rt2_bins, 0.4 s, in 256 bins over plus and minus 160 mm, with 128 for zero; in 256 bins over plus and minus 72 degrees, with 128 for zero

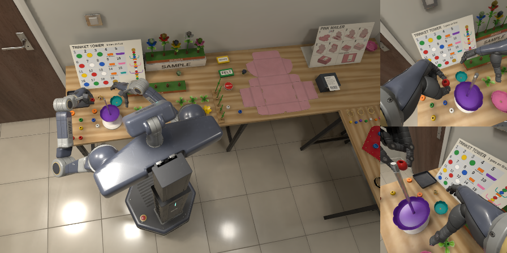R 519 -1 172, -6 37 -93, 99 17 0, 96, tips 15 -27 115, 22 120 116, 4 120 116, -12 121 113, -28 117 93. L 534 145 243, -13 -40 -91, -95 31 0, 9, tips 16 -30 124, 15 -63 125, 6 -44 66, -10 -42 58, -21 -41 53. Base. Camera -352 165 1685, 31 -27 -91, -50 -86 8

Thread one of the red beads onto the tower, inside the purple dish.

0 128 127 128 128 128 128 0 128 128 128 128 128 128 128 128 128 128 128 128 128 128 128 107 105 174 127 128 105 255 127 129 128 128 128 128 128 128 129 128 128 129 128 128 128 128 128 128
